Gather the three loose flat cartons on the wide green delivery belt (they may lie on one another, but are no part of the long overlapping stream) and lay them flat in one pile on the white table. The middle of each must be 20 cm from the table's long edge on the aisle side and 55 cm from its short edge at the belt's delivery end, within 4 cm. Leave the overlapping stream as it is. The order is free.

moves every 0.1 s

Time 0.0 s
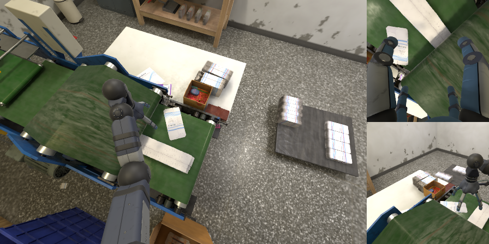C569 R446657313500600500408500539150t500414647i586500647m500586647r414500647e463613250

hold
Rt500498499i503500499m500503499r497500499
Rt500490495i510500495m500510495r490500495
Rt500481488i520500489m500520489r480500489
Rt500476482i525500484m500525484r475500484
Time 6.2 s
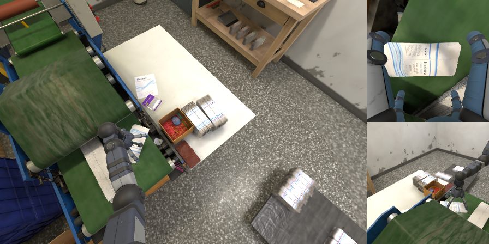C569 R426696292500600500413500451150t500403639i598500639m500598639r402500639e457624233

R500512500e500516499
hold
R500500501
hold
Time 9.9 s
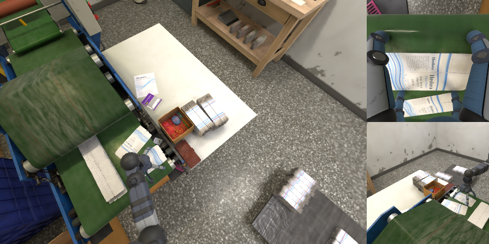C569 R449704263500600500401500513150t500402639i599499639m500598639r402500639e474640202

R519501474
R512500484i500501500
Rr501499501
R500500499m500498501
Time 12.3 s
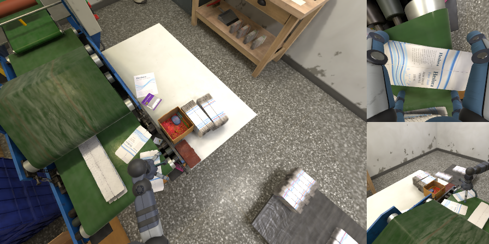C569 R455704258499600500462500408150t500402639i598500639m500597639r403501639e477640195

R501495500t500497498i503500498m501504498r496500498
R500487499501499500500t500501501i498500502m500501500r499499500
R500474500504505501500t500506505i493500505m499496503r504499503
R501465500507505503500t500510507i489500507m499492506r509499506
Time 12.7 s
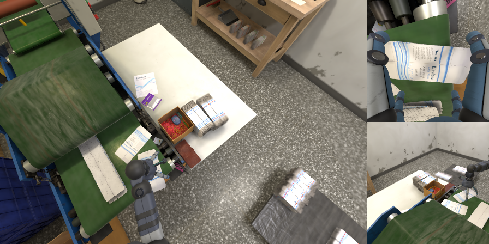C569 R455696258498600504464504407150t500403641i596500641m501597640r402500639e478640193

R501475499506503502500t500512507i488500507m499489507r511500507
R500491499t500512505i488500505m500488506r511500507
Rt500509503i488500503m500488504r511500504
Rt500506501i489500501m500488502r511500502
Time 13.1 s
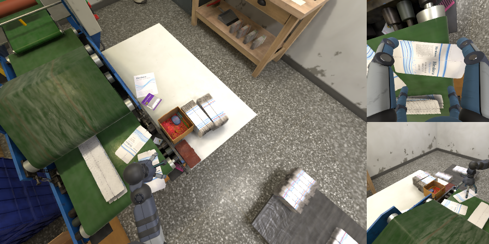C569 R455692258497600508463507408150t500417647i582500647m500583647r415500646e479641191

R500500500t500503500i490500500m500490500r511500500
Rt500503500i490500500m500490500r510500500
R501500499502501501500t500505500i490500500m500490500r510500500
R503501494508501503500t500507500i489500500m500490500r511500500
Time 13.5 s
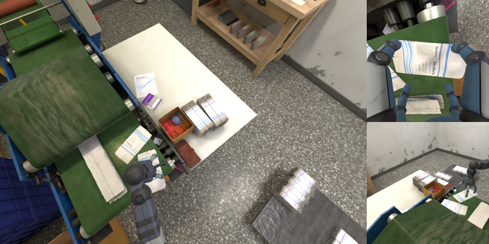C569 R455692258496599511462508408133t500422647i569500647m500571647r428500647e479641190

R505502489514502505500t500509500i489500500m500489500r512500500
R506502486517502507500t500510500i489500500m500489500r512500500
R506501487518502507500t500509500i489500500m500489500r512500500
R507501487518502507500t500509500i489500500m500488500r512500500
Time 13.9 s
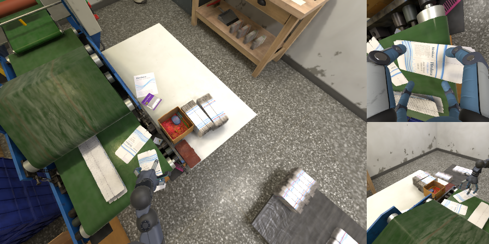C569 R458693253488593534458526413108t500434647i557500647m500558647r442500647e486638171

R507501487518502507500t500509500i488500500m500488500r512500500
R506501486518502507500t500509500i488500500m500488500r512500500
R506502485518502507500t500509500i488500500m500488500r512500500
R507503484519502507500t500509500i488500500m500488500r512500500
